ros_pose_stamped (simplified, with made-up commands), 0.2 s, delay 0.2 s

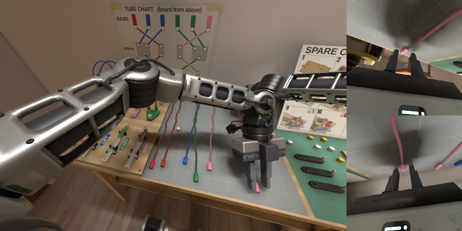R 644 -176 24, 64 8 -77, -13 99 0, 26. L 287 -173 26, -60 -22 -77, 35 -94 -1, 29. Base. Head 13 43. Camera 121 18 379, 71 16 -68, 22 -98 0
right_pose: {position: {x: 0.6444, y: -0.1756, z: 0.0239}, orientation: {x: -0.061, y: 0.938, z: 0.022, w: 0.341}}
right_gripper: {position: 0.0260}
left_pose: {position: {x: 0.2868, y: -0.1734, z: 0.0257}, orientation: {x: 0.926, y: 0.166, z: -0.334, w: 0.057}}
left_gripper: {position: 0.0288}
base: {forward: 0.0000, left: 0.0000, turn_left: 0.000}
head: {pan: 0.222, tilt: 0.751}

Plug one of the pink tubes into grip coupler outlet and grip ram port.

right_pose: {position: {x: 0.6443, y: -0.1762, z: 0.0134}, orientation: {x: -0.061, y: 0.938, z: 0.022, w: 0.341}}
left_pose: {position: {x: 0.2870, y: -0.1738, z: 0.0144}, orientation: {x: 0.926, y: 0.166, z: -0.333, w: 0.057}}
